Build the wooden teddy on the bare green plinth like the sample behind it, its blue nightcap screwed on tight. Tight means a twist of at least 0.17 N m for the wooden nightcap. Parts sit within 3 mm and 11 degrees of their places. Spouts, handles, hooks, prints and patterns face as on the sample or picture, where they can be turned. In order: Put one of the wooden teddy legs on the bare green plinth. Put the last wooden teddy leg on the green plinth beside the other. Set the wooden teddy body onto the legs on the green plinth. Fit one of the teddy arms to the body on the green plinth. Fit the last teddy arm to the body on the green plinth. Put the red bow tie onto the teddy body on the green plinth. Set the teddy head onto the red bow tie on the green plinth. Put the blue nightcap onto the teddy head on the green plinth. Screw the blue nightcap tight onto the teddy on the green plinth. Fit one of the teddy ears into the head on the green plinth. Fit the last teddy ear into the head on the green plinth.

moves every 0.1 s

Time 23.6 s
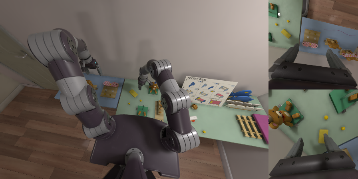C559 R517694373500600500443500418070e528584329 L420636365500600499401500513094e440543309

hold
hold
hold
hold
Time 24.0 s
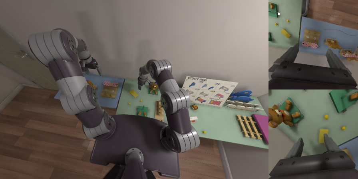C559 R517694373500600500443500418070e529584328 L420637365500600499401500513094e441543309

R508497495
R516495491
R528492485
R539489480
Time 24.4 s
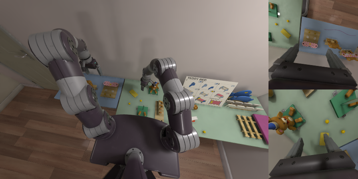C559 R525692368500600500443500418070e532580327 L420637365500600499401500513094e441543309

R546488478
R551488479
R553492486
R555496493499499499500
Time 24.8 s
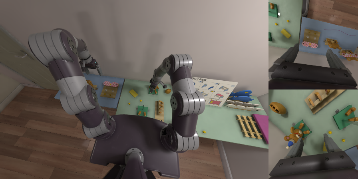C559 R546688362500600500443500418070e544572324 L420637365500600499401500513094e440543309

R557499498498496497500
R557501501497492494500
R554508505495488491500
R551516510494484488500
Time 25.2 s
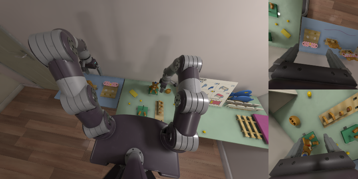C559 R568690363508600495454499411070e556575325 L420637365500600499401500513094e440543309

R547525515495482486500
R543531520496482486500
R539532521497482486500
R536530520498483486500
